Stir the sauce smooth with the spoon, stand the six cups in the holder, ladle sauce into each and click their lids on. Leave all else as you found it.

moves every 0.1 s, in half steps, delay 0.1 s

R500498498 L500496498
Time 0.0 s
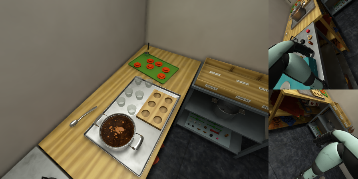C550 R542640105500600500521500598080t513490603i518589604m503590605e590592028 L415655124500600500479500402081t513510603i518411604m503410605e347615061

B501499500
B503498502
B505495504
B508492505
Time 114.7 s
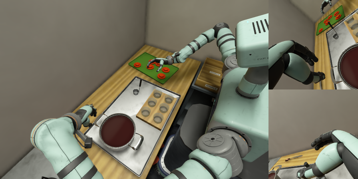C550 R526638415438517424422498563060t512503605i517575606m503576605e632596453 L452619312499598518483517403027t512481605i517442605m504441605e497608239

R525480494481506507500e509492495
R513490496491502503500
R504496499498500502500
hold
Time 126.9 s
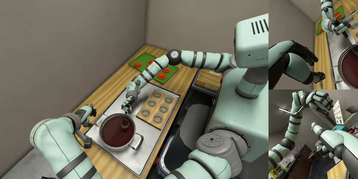C550 R494632326551486415414488451000t554580567i519538547m504538545e551610402 L452619312499598518483517403027t512481605i517442605m504441605e497608239

hold
hold
hold
hold
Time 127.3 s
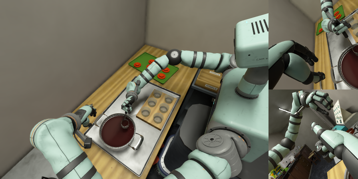C550 R494632326551486415414488451000t554580567i519538547m504538545e551610402 L452619312499598518483517403027t512481605i517442605m504441605e497608239

hold
R504496503
R503494509497500495500
R503494517496500489500
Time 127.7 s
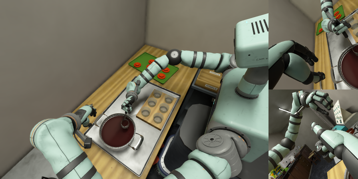C550 R494632326551486415414489451000t554580567i519538547m504538545e551610403 L452619312499598518483517403027t512481605i517442605m504441605e497608239

R513494529494502485500
R528494541495504483500
R546496550496504489500
R562498555498504498500
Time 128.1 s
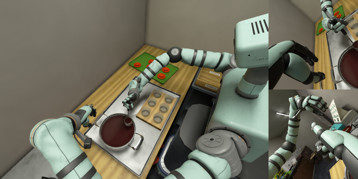C550 R497631333546477415412497453000t554580567i519538547m504538545e555608413 L452619312499598518483517403027t512481605i517442605m504441605e497608239

R568500556500504500500
R566504554500504500500e539486559
R564506551500504502500
R564506551500504502500
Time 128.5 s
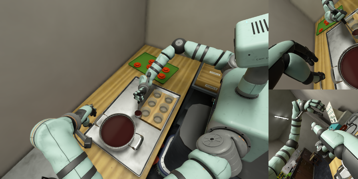C550 R511632345542476413410498457000t554580567i519538547m504538545e565604428 L452619312499598518483517403027t512481605i517442605m504441605e497608239

R564506551
R564508551500502502500
R564508551500504502500
R564508553500504500500
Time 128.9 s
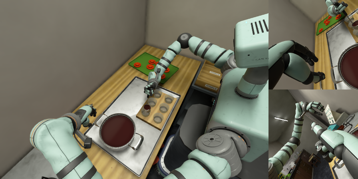C550 R525634356539476411408497460000t554580567i519538547m504538545e577603439 L452619312499598518483517403027t512481605i517442605m504441605e497608239

R564508553500502500500
R564508551500502502500
R564508551500502502500e556492530
R564508551500504502500e557490526
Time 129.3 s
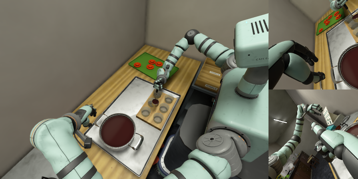C550 R538637367536476410407497464000t554580567i519538547m504538545e591602447 L452619312499598518483517403027t512481605i517442605m504441605e497608239

R564508551500504500500
R564508551500502500500
R561508549500502502500
R558508542503502505500
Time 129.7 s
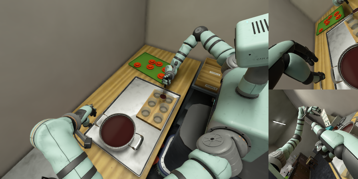C550 R552639378532476408405497467000t554580567i519538547m504538545e605600452 L452619312499598518483517403027t512481605i517442605m504441605e497608239

R553510523510502516500
R547512500514500527500
R541514487517498533500
R535516484519498534500
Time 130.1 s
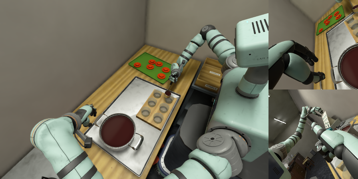C550 R564642381534490406407484468000t554580567i519538547m504538545e614600454 L452619312499598518483517403027t512481605i517442605m504441605e497608239

R533518483519500534500
R534520481519500534500
R533522483519500534500
R533522483519498532500
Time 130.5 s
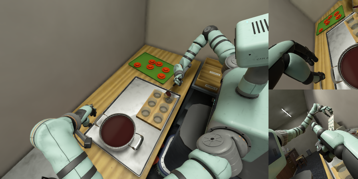C550 R570647377533510406412468465000t554580567i519538547m504538545e618602454 L452619312499598518483517403027t512481605i517442605m504441605e497608239

R529524485519498532500
R527526484519500534500
R527526486519500534500e508502501
R526528488519500534500
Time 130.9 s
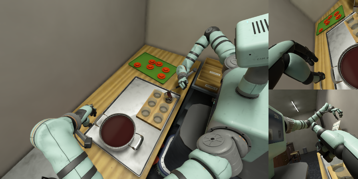C550 R576655374527533410423451459000t554580567i519538547m504538545e621603454 L452619312499598518483517403027t512481605i517442605m504441605e497608239

R524530488519500534500
R522532489519500532500
R518532491519500532500
R516534490519500534500
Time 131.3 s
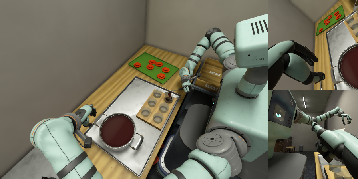C550 R580662372518549415435441452000t554580567i519538547m504538545e624606455 L452619312499598518483517403027t512481605i517442605m504441605e497608239

R515536492521500534500
R513536494521500532500
R509534495519500532500
R507534497517498531500
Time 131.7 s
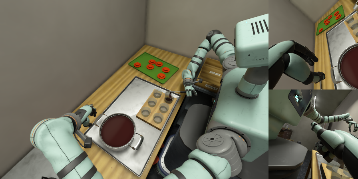C550 R582672370502565424453434442000t554580567i519538547m504538545e627610455 L452619312499598518483517403027t512481605i517442605m504441605e497608239

R507526497514500525500
R504516499510500516500
R502508500505500507500
hold
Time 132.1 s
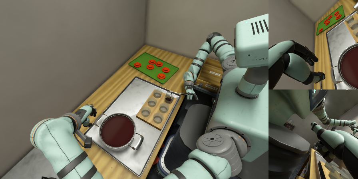C550 R582677370493571429461433437000t554580567i519538547m504538545e628613455 L452619312499598518483517403027t512481605i517442605m504441605e496608239

hold
R502496498
hold
hold
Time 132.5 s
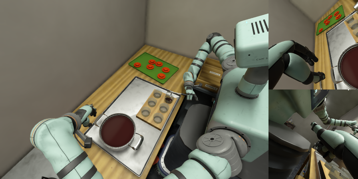C550 R582677370493571430461433437000t554580567i519538547m504538545e628613455 L452619312499598518483517403027t512481605i517442605m504441605e496608239

hold
hold
hold
hold
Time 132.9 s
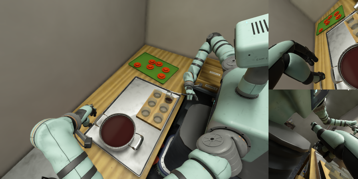C550 R582677370493571430461433437000t554580567i519538547m504538545e628613455 L452619312499598518483517403027t512481605i517442605m504441605e496608239

hold
hold
hold
hold
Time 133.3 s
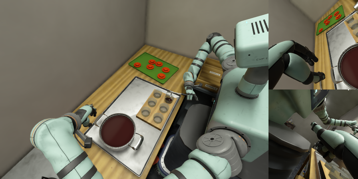C550 R582677370493571430461433437000t554580567i519538547m504538545e628613455 L452619312499598518483517403027t512481605i517442605m504441605e496608239

hold
hold
hold
hold
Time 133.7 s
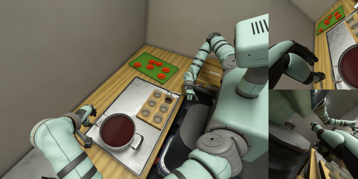C550 R582677370493571430461433437000t554580567i519538547m504538545e628613455 L452619312499598518483517403027t512481605i517442605m504441605e496608239

hold
hold
hold
hold
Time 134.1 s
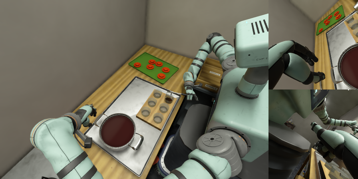C550 R582677370493571430461433437000t554580567i519538547m504538545e628613455 L452619312499598518483517403027t512481605i517442605m504441605e496608239

hold
hold
hold
hold
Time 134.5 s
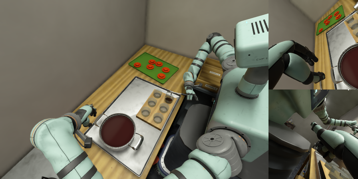C550 R582677370493571430461433437000t554580567i519538547m504538545e628613455 L452619312499598518483517403027t512481605i517442605m504441605e496608239

hold
hold
hold
hold
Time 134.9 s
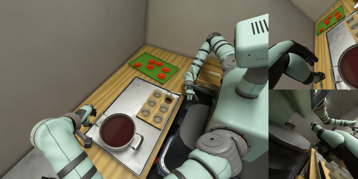C550 R582677370493571430461433437000t554580567i519538547m504538545e628613455 L452619312499598518483517403027t512481605i517442605m504441605e496608239

hold
hold
hold
hold
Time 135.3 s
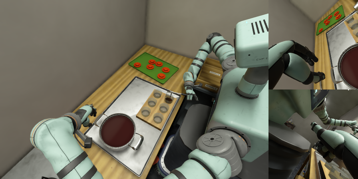C550 R582677370493571430461433437000t554580567i519538547m504538545e628613455 L452619312499598518483517403027t512481605i517442605m504441605e496608239

hold
hold
hold
hold
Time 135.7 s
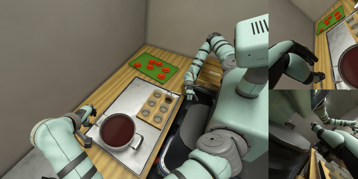C550 R582677370493571430461433437000t554580567i519538547m504538545e628613455 L452619312499598518483517403027t512481605i517442605m504441605e496608239

hold
hold
hold
hold
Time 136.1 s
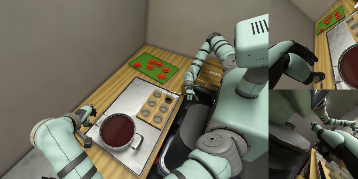C550 R582677370493571430461433437000t554580567i519538547m504538545e628613455 L452619312499598518483517403027t512481605i517442605m504441605e496608239

hold
hold
hold
hold
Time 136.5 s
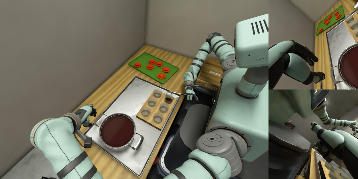C550 R582677370493571430461433437000t554580567i519538547m504538545e628613455 L452619312499598518483517403027t512481605i517442605m504441605e496608239

hold
hold
hold
hold
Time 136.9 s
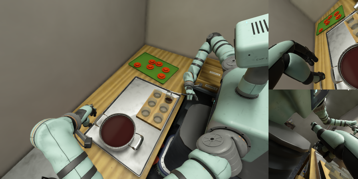C550 R582677370493571430461433437000t554580567i519538547m504538545e628613455 L452619312499598518483517403027t512481605i517442605m504441605e496608239

hold
hold
hold
R502482500495500493500
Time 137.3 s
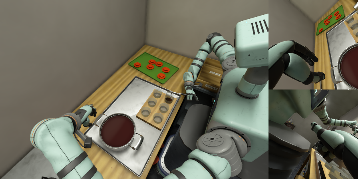C550 R582677370493571430461433437000t554580567i519538547m504538545e628613455 L452619312499598518483517403027t512481605i517442605m504441605e496608239

R500466500490500484500
R498452500488500476500
R494442501485500471500
R486440498483500469500
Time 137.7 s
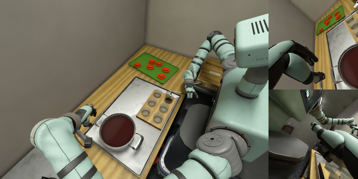C550 R582669370503565424452435442000t554580567i519538547m504538545e628607455 L452619312499598518483517403027t512481605i517442605m504441605e496608239

R475442490483498469500
R456450474484496473500e438490498
R436460459488496478500
R423464451489496480500
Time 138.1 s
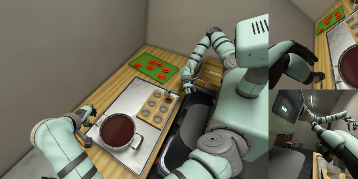C550 R574657366518553417439441448000t554580567i519538547m504538545e616604454 L452619312499598518483517403027t512481605i517442605m504441605e497608239

R418464448489496480500
R416462445489496478500
R416462445489496478500
R414464447489496478500
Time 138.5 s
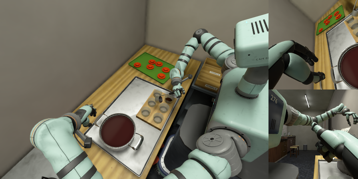C550 R556649355531542415431448449000t554580567i519538547m504538545e594605449 L452619312499598518483517403027t512481605i517442605m504441605e497608239

R413466449489496480500
R411468449489498480500
R411468449489498478500
R411468449489496478500e424496435
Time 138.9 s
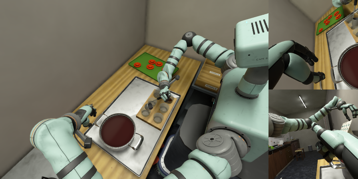C550 R536642343541529413425457450000t554580567i519538547m504538545e575605437 L452619312499598518483517403027t512481605i517442605m504441605e497608239

R411472451489498480500e425502427
R409478450489498478500
R407484452490498474500
R404488454490498474500
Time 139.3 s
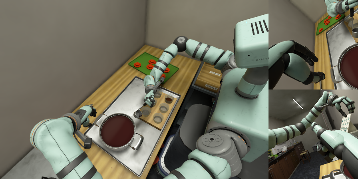C550 R516636332549514414420467450000t554580567i519538547m504538545e559605420 L452619312499598518483517403027t512481605i517442605m504441605e497608239

R410500457488498474500
R432522470490500474500
R456544486491500478500
R474558500493502483500
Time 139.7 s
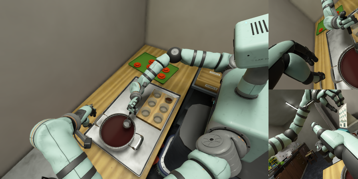C550 R498638325553497415416480449000t554580567i519538547m504538545e551615403 L451619312499598518483517403027t512481605i517442605m504441605e497608239

R485560506494504485500
R491548505498502488500
R495532503499502492500
R500516502499502496500
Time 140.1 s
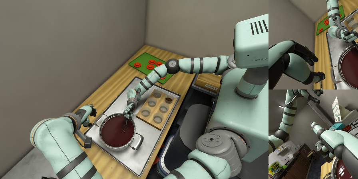C550 R494650325551488415414487450000t554580567i519538547m504538545e551625397 L452619312499598518483517403027t512481605i517442605m504441605e497608239

R502500500
R504484501
R504470501
R504454501
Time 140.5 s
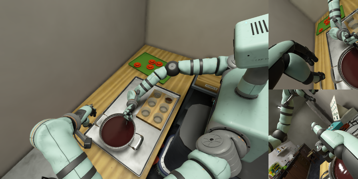C550 R494649325551487415414488451000t554580567i519538547m504538545e551624398 L452619312499598518483517403027t512481605i517442605m504441605e497608239

R504444501
R504440501
R504440501e497456508
R504450501
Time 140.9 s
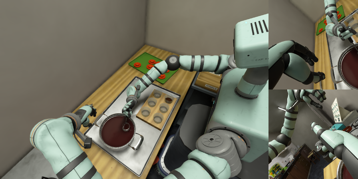C550 R494638325551487415414488451000t554580567i519538547m504538545e551614402 L452619312499598518483517403027t512481605i517442605m504441605e497608239

R504462501
R504478501
hold
hold
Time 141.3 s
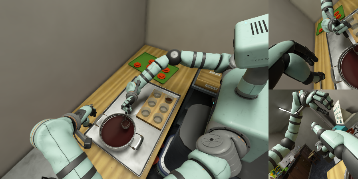C550 R494632325551487415414488451000t554580567i519538547m504538545e551610403 L452619312499598518483517403027t512481605i517442605m504441605e497608239

hold
hold
hold
hold
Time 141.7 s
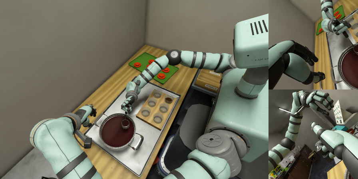C550 R494632325551487415414488451000t554580567i519538547m504538545e551610403 L452619312499598518483517403027t512481605i517442605m504441605e497608239

hold
hold
hold
hold
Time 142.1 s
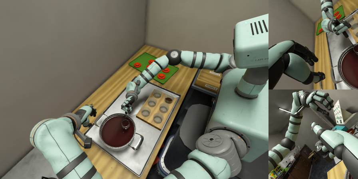C550 R494632325551487415414488451000t554580567i519538547m504538545e551611403 L452619312499598518483517403027t512481605i517442605m504441605e497608239

R502496511497500495500
R502496523495502491500
R508496538496504489500
R518496550494506489500
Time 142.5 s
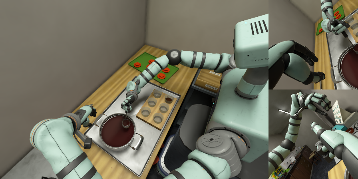C550 R494632329549482415413491452000t554580567i519538547m504538545e552610407 L452619312499598518483517403027t512481605i517442605m504441605e497608239

R534498561495510493500
R548498565498512498500
R554498566500510500500
R552502565500510502500
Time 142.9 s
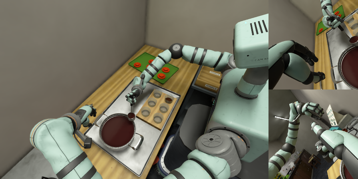C550 R501632342541478411409494459000t554580567i519538547m504538545e561608423 L452619312499598518483517403027t512481605i517442605m504441605e497608239

R548506563500510502500e544490554
R548506563500508500500
R548506563500508500500
R548508563500508502500
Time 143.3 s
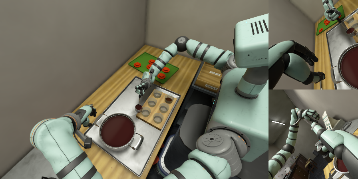C550 R511633356533478408406495467000t554580567i519538547m504538545e572606435 L452619312499598518483517403027t512481605i517442605m504441605e497608239

R550508563500508502500
R550506563502510500500
R548506563502510500500
R548508563500508502500
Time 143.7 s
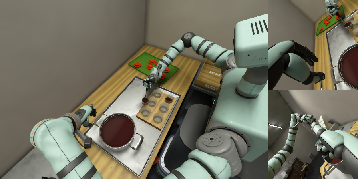C550 R521636369526478406403495475000t554580567i519538547m504538545e585605445 L452619312499598518483517403027t512481605i517442605m504441605e497608239

R548508563500508502500
R546508563500508500500
R546506563500508500500e550494518
R549506561500508502500e550494516
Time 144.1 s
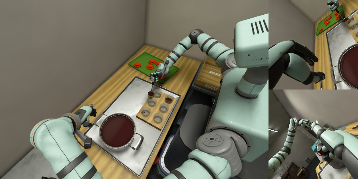C550 R531638383519478404402495482000t554580567i519538547m504538545e599604451 L452619312499598518483517403027t512481605i517442605m504441605e497608239

R546508550501508504500
R542508538507506509500
R538508513513504516500
R535512488520502524500
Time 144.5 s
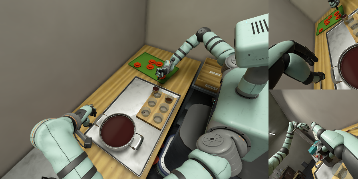C550 R542641393514485402401488488000t554580567i519538547m504538545e609603453 L452619312499598518483517403027t512481605i517442605m504441605e497608239

R530514477524500528500
R531516475524498528500
R528518476524498528500
R528518478524500528500
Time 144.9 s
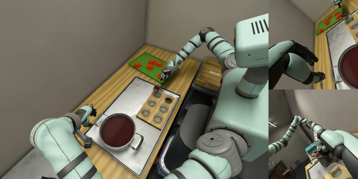C550 R547645388515503401405473485000t554580567i519538547m504538545e613604454 L452619312499598518483517403027t512481605i517442605m504441605e497608239

R528520478524500528500
R528522478524498528500
R526524480524498528500
R523526482526500529500
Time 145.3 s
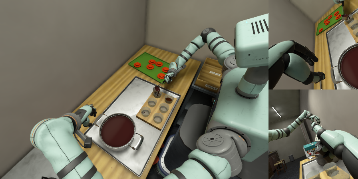C550 R553651383512524404413456478000t554580567i519538547m504538545e616606454 L452619312499598518483517403027t512481605i517442605m504441605e497608239

R521526483526500529500
R521526483524500528500e504504501
R521528485524500528500
R518532487524500528500
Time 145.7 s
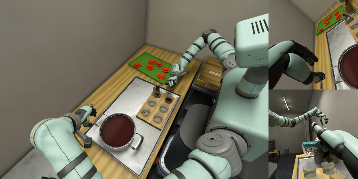C550 R557658380505543410424443469000t554580567i519538547m504538545e618607455 L452619312499598518483517403027t512481605i517442605m504441605e497608239

R516532487524500528500
R514532488524500526500
R512534492524500526500
R511536494526500529500
